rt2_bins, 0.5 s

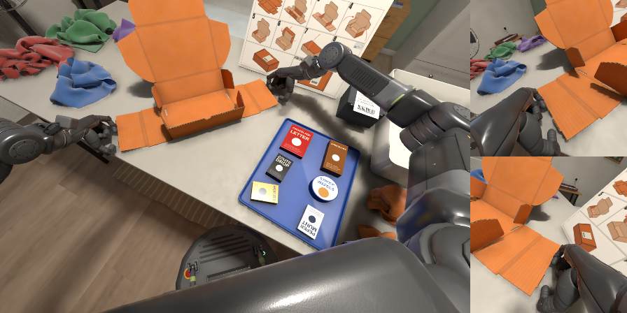R 610 -293 786, -13 33 -93, 93 38 1, 27, tips 16 18 107, 16 77 107, 6 44 74, -10 40 66, -21 39 60. L 511 262 786, 0 -35 -94, -100 3 -1, 28, tips 16 -17 107, 16 -77 107, 6 -44 75, -10 -40 66, -22 -39 60. Base. Camera 145 -17 1244, 45 -14 -88, -22 -97 4

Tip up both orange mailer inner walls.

0 125 144 153 162 133 128 180 128 128 128 128 127 129 128 128 128 128 128 128 128 128 128 131 112 153 93 121 128 178 128 128 128 128 128 128 128 128 128 128 128 128 128 128 128 128 128 128
